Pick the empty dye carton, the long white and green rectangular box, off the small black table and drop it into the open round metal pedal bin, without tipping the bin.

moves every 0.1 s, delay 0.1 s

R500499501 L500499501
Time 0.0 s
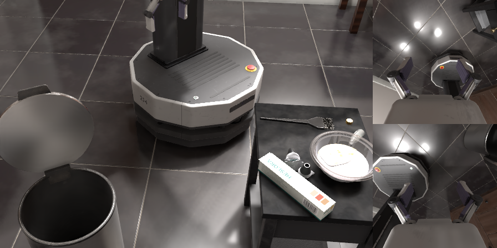C541 R490627497500600500424500435096e448511473 L651627546500600500424500435096e628503573

R505499495499500499500
R514500484498500499500
R524501471495500497500 L500500501
R532501461493500496500
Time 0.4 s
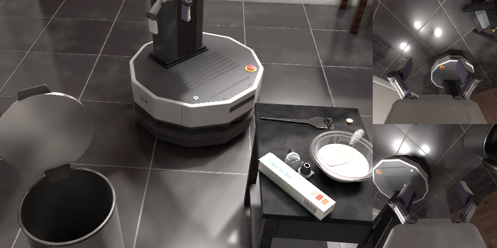C541 R493627493501600498424500435096e453509472 L651627546500600500424501435096e627503573

R536500456492500494500
R538500454492501492500
R538501453492501491500
R537501453492500491500
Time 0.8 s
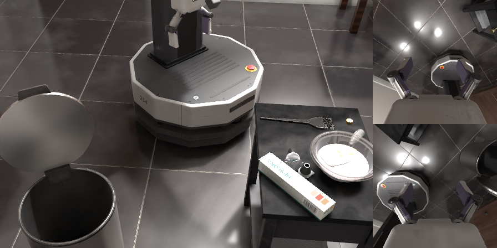C541 R507628476509599489423499436096e474501472 L651627545500600500424500435096e627503573

R538501453493500492500
R538500453494500492500
R537500454495500493500
R537499453495500494462
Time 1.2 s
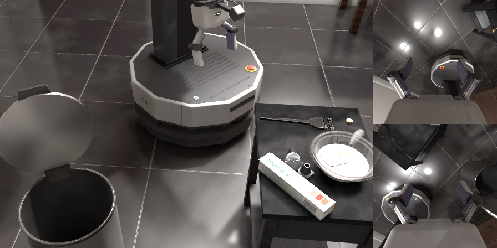C541 R523629457518596481424502436096e489501473 L651627545500600500424500435096e627502573

R536499453496500495500
R537499453496501496500
R537499452496501496500
R537499453496501496500
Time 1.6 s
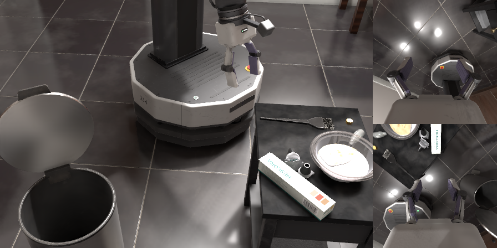C541 R538630440523594476423503436058e502505474 L651627545500600500424500435096e627502573

R536498452496501496500
R536498452495501497500
R536498451495501497500
R537499453494501497500
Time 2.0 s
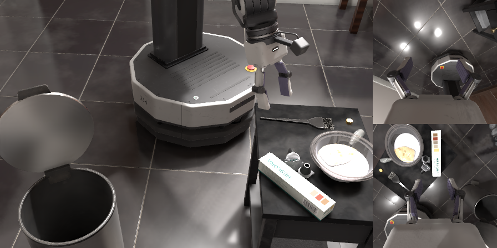C541 R552631421527592472423503436058e512514474 L651627545500600500424500435096e627502573

R535499455494501498500
R531500460494501499500
R525499467495501499500
R519499474497501499500
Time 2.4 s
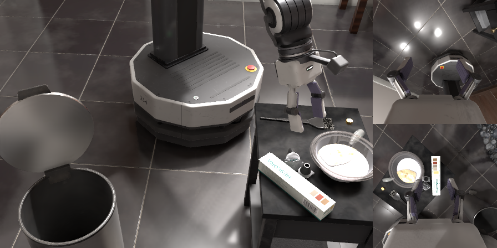C541 R566631405528590466422501437058e520528475 L651627546500600500424500435096e627502573

R511498484
R504498493
hold
hold
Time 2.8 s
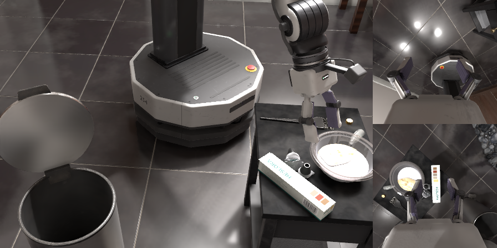C541 R571631399528589465422500438058e523538476 L651627546500600500424500435096e627502573

hold
hold
R498498501
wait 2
R499498502
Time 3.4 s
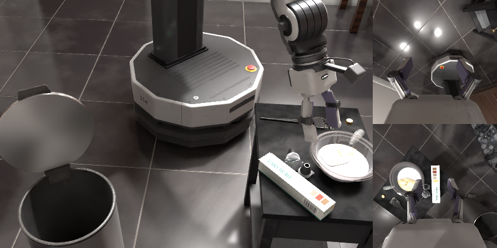C541 R570631399528589465422500438058e522538475 L651627546500600500424500435096e627502573

hold
hold
R499500502 L500500501
R499504502e501511501 L500504501e501508499
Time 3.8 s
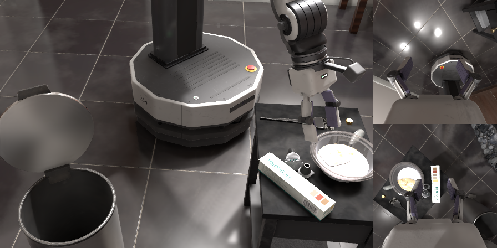C541 R570631399528589465422500438058e522538475 L651627546500600500424500435096e627502573

R499510502e501518501 L500511501e501514499
R500518501e501525501 L499519501e501522499
R500524501e501532501 L500525501e501528498
R500527501e501534501 L500527501e502530498
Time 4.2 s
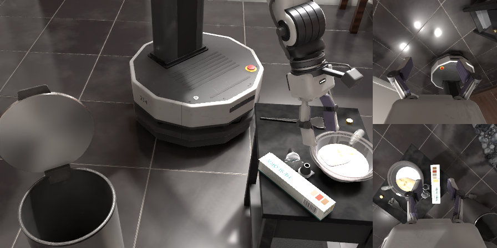C541 R570635399528589465422500438058e522542475 L651631546500600500424500435096e628506573

R500523501e501531501 L500524501e502527499
R499520501e501528501 L499521501e501525499
R499520502e501527500 L499520501e500524499
R499520501e501527500 L500520500e500525499
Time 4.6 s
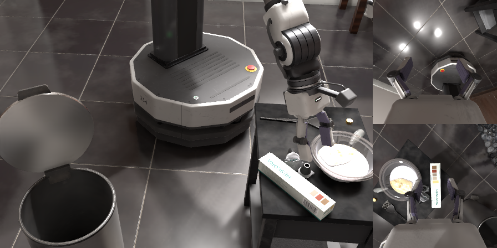C541 R570645399528589465422500438058e522552475 L651642546500600500424500435096e628516573

R500521501e501528501 L500521500e501525500
R499520501e501528500 L500522501e501526499
R499519501e501526500 L500521501e501524500
R499519501e501526500 L500520501e501524500
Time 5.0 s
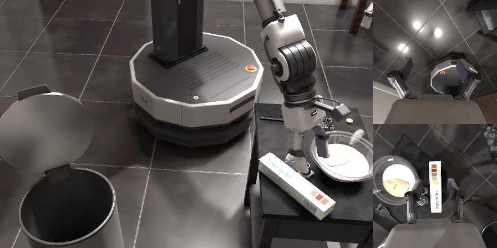C541 R570654399528589465422500438058e522561475 L651650545500600500424500435096e628525573

R500517502e501524500 L500517501e500522500
R500511502e501518500 L499512501e499516501
R500503501
hold
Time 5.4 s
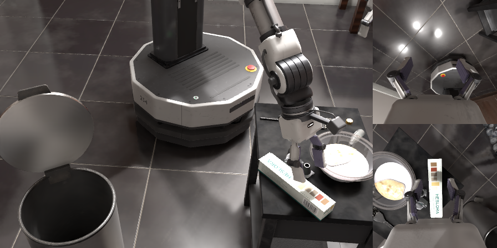C541 R570661399528589465422500438058e522568475 L651657546500600500424500435096e628532573

hold
hold
hold
R500508501
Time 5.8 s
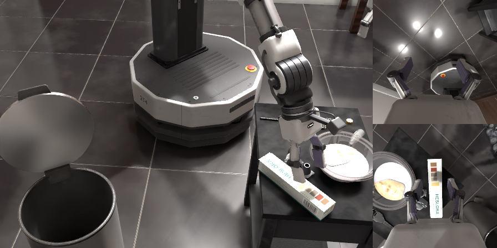C541 R570661399528589465422500438058e522568475 L651657546500600500424500435096e627533573

R500518501
R500528501
R500530500
R500527501
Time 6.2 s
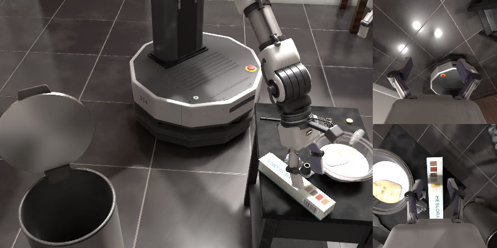C541 R570668399528589465422500438058e523575476 L651658546500600500424500435096e627533573

R499521502 L500499501
R499514502
R499509502499501500482
R500505501
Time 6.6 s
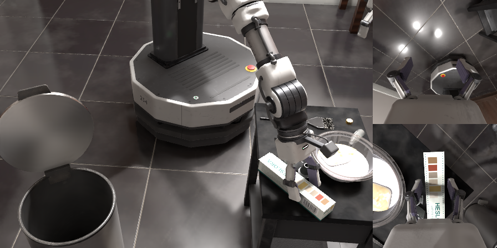C541 R570677399528589465422500438058e522587477 L651657546500600500424500435096e627533573

hold
hold
hold
hold
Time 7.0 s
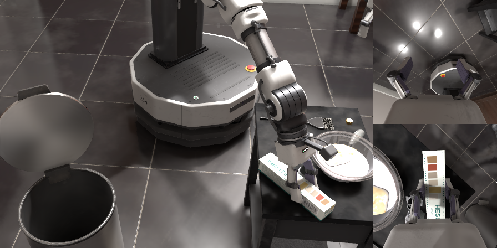C541 R571678398528589464421500438041e522590478 L651657546500600500424500435096e627533573

R499486502
R499471502
R499452501
R499446502
R499449502
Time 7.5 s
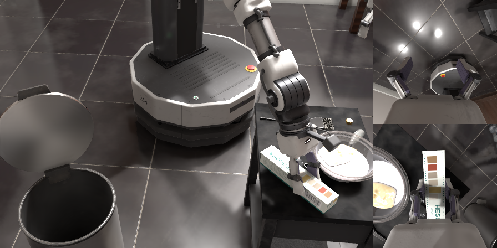C541 R571670399528589464421500438041e523577476 L651658546500600501424500435096e627533573

R499460502
R499477501501500500500
hold
hold
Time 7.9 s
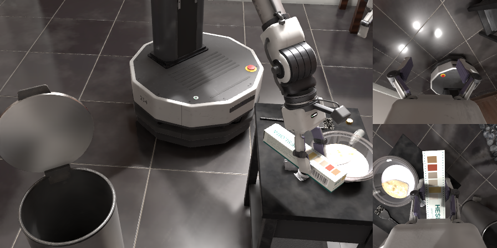C541 R571654399528589464421500438041e522561476 L651657546500600500424500435096e627533573

hold
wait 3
R500498502
hold
hold
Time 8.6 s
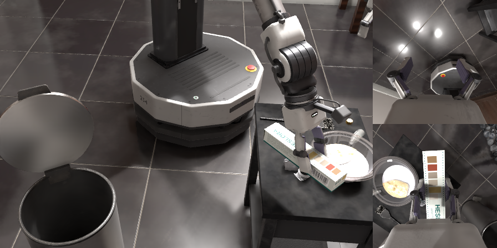C541 R571654399528589464421500438041e522562476 L651658546500600500424500435096e627533573

R500499501
hold
hold
R486494502500496502500
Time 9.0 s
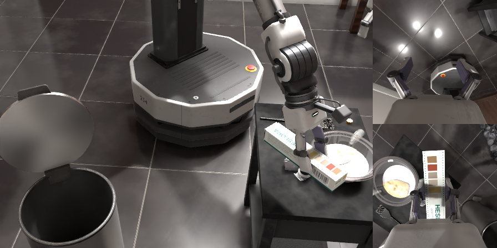C541 R571654399528589464421500438041e522562476 L651658546500600500424500435096e627533573

R470489502501492504500
R453486503501489506500
R443488504502488508500
R438492505502487509500
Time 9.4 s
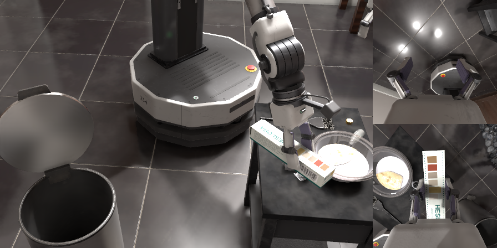C541 R561651399527591467427497432041e516555474 L651658546500600500424500435096e627533573

R437496505503486508500
R436500506503485508500
R435502506503484508500
R436504506502484508500
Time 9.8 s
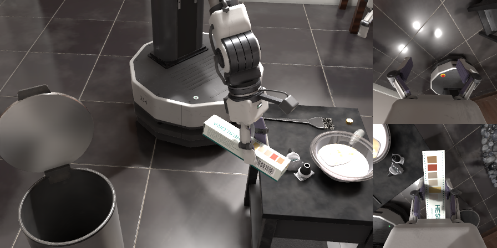C541 R537649401523594475442492419041e499546469 L651658546500600500424500435096e627533573

R437506506502485508500
R437509507503485508500
R438511507503485508500
R438513507503485507500
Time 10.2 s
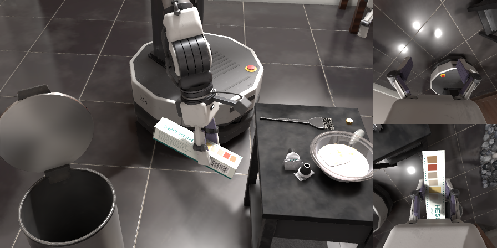C541 R512652402519597482461490408041e482545467 L651657546500600500424500435096e627533573

R439514507502485507500
R438517508502484508500
R439519508502484508500
R440521508502485508500
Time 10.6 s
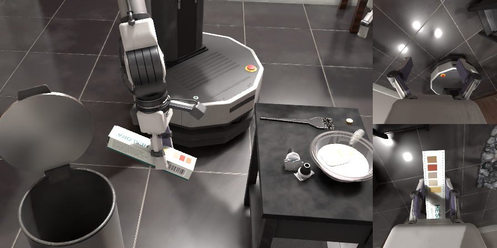C541 R488658405513598488482491402041e466549466 L651657546500600500424500435096e628533573

R441523508502485507500
R442526509502485507500
R443529508502485507500
R445532509501485508500
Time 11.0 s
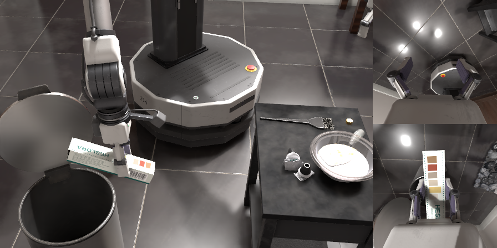C541 R466667407507600493503493400041e456557467 L651657546500600500424500435096e628533573

R448535509501485508500
R451539510501485508500
R456543510501486509500
R462549511500487510500
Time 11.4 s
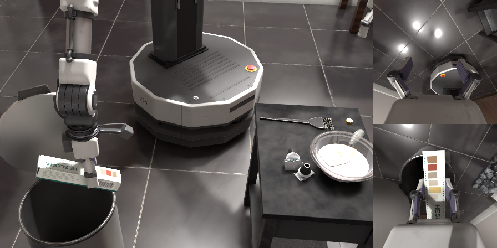C541 R445681410499600496524496403041e453569467 L651657546500600500424500435096e628533573

R470551510500488509500
R480550510499492507500
R490545509
R498538507
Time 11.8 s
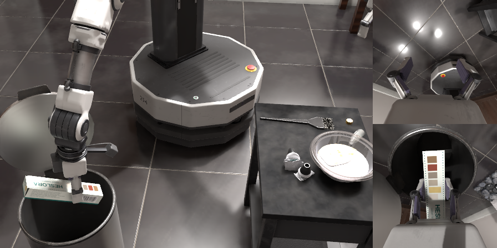C541 R433701414488599496539501408041e458590468 L651657546500600500424500435096e628533573

R502528505
R503516503
R501505502
hold
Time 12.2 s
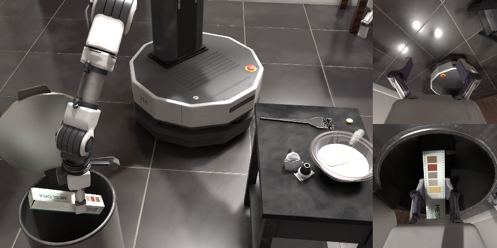C541 R432713416487599495539501408041e460605472 L651657546500600500424500435096e628533573

hold
hold
R500497501500500500540
R500495501500500500540
R500492501499502498540
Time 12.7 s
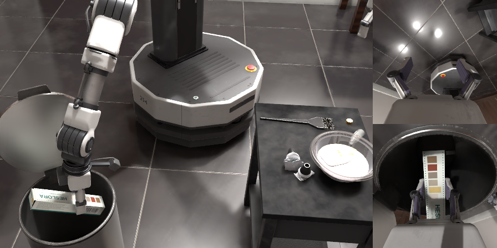C541 R432713416487599495539500408041e460605472 L651657546500600500424500435096e628533573

R501487501499504496540
R501479501499508492540
R501471501499511490540
R501467501499512488540
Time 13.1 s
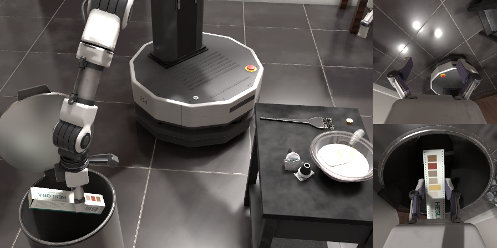C541 R433709416492600495534498406052e458599470 L651658546500600500424500435096e628533573

R501466501498512487521
R501467501498513487500
R501468501498513487500
R502472501499510488500
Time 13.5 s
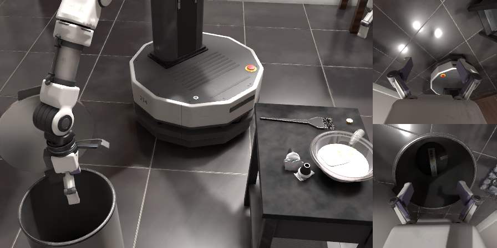C541 R433697416508599492517491402096e449584469 L651657546500600501424500435096e628533573

R501478501499508491500
R501486501500504494500
R500494501500502498500
hold
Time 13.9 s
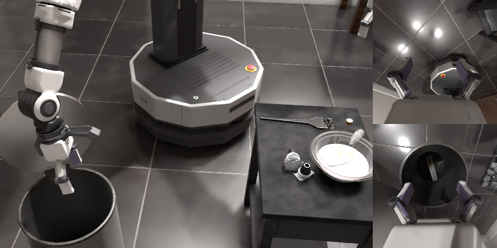C541 R433689416519598489504488401096e441576471 L651657546500600500424500435096e628533573

hold
R501498501
hold
hold
